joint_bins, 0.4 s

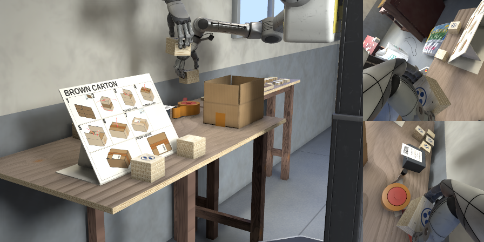R joints 43 45 -37 85 66 -75 -32, 709 -315 191, 0 -28 -96, 45 86 -25, 68, tips 12 10 134, 25 94 136, 7 94 135, -11 94 131. L joints 85 46 -71 109 115 -100 -132, 547 99 371, 16 -24 -96, 83 -49 26, 68, tips 12 -9 134, 25 -94 136, 6 -94 136, -11 -93 131. Torso joints 842. Base. Camera -331 1651 485, 47 -85 -24, -88 -48 0

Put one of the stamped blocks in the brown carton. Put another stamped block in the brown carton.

128 128 127 129 127 128 129 132 128 128 128 128 128 128 128 128 128 128 128 128 127 129 128 129 128 128 127 132 127 128 128 128 128 128 128 128 128 128 128 128 128 144 87 97
